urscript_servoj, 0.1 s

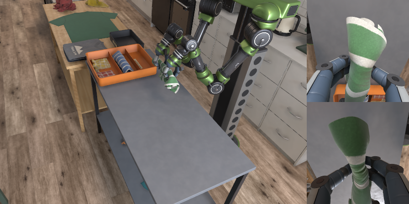R joints -24 21 129 -14 -107 -163, 512 -52 232, 6 9 -99, -100 2 -6, 5, tips 0 -12 143, 12 13 145, -12 8 144. L joints -21 20 130 -12 -108 -164, 510 69 233, 7 -9 -99, 100 3 6, 4, tips 0 11 143, 12 -6 144, -12 -14 145. Torso joints 608. Base. Camera 1151 1109 1083, -35 -67 -65, -91 42 5
servoj([-0.4132, 0.3682, 2.2474, -0.2400, -1.8673, -2.8376]) # right
rq_move(245) # right
set_thumb([0.000, -0.012, 0.143]) # right
set_index([0.012, 0.013, 0.145]) # right
set_middle([-0.012, 0.008, 0.144]) # right
servoj([-0.3719, 0.3559, 2.2737, -0.2182, -1.8773, -2.8585]) # left
rq_move(247) # left
set_thumb([0.000, 0.011, 0.143]) # left
set_index([0.012, -0.006, 0.144]) # left
set_middle([-0.012, -0.014, 0.145]) # left
set_torso([0.608])
set_base([0.000, 0.000, 0.0000])

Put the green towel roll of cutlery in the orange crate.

servoj([-0.4135, 0.3686, 2.2476, -0.2372, -1.8682, -2.8385]) # right
rq_move(255) # right
set_thumb([0.000, 0.010, 0.132]) # right
set_index([0.012, -0.005, 0.138]) # right
set_middle([-0.012, -0.004, 0.139]) # right
servoj([-0.3759, 0.3538, 2.2750, -0.2258, -1.8723, -2.8565]) # left
rq_move(255) # left
set_thumb([0.000, -0.008, 0.132]) # left
set_index([0.012, 0.005, 0.138]) # left
set_middle([-0.012, 0.005, 0.138]) # left
set_base([0.000, -0.004, -0.0001])
